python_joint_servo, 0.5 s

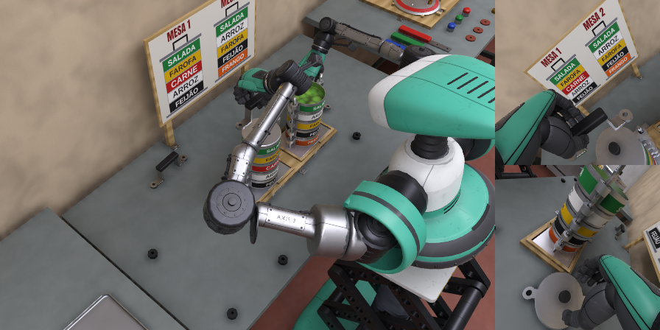R joints 79 48 -69 48 113 -90 -96, 567 -349 69, -1 1 -100, -5 100 1, 57, tips 15 11 124, 21 83 126, 4 82 125, -12 83 122, -27 85 109. L joints 112 40 -77 118 64 -87 70, 502 44 336, 20 -4 -98, -97 12 -20, 19, tips 15 -27 125, 21 -62 126, 4 -61 125, -12 -60 122, -27 -58 110. Torso joints 217. Base. Camera -93 790 1201, 41 -50 -76, -77 -64 0
right.servo_j([1.387, 0.831, -1.196, 0.842, 1.980, -1.572, -1.669])
right.gripper.move(0.057)
right.move_thumb(0.015, 0.011, 0.124)
right.move_index(0.021, 0.083, 0.126)
right.move_middle(0.004, 0.082, 0.125)
right.move_ring(-0.012, 0.083, 0.122)
right.move_little(-0.027, 0.085, 0.109)
left.servo_j([1.962, 0.704, -1.340, 2.059, 1.111, -1.520, 1.221])
left.gripper.move(0.019)
left.move_thumb(0.015, -0.027, 0.125)
left.move_index(0.021, -0.062, 0.126)
left.move_middle(0.004, -0.061, 0.125)
left.move_ring(-0.012, -0.060, 0.122)
left.move_little(-0.027, -0.058, 0.110)
torso.move(0.217)
base.move(0.000, 0.000, 0.000)

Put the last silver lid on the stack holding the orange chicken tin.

right.servo_j([1.384, 0.836, -1.196, 0.849, 1.977, -1.566, -1.666])
right.move_thumb(0.015, 0.011, 0.125)
right.move_index(0.022, 0.083, 0.126)
right.move_little(-0.028, 0.084, 0.110)
left.servo_j([1.961, 0.692, -1.336, 2.078, 1.117, -1.536, 1.242])
left.gripper.move(0.005)
left.move_thumb(0.015, -0.046, 0.119)
left.move_index(0.020, -0.051, 0.123)
left.move_middle(0.004, -0.057, 0.124)
left.move_ring(-0.013, -0.057, 0.121)
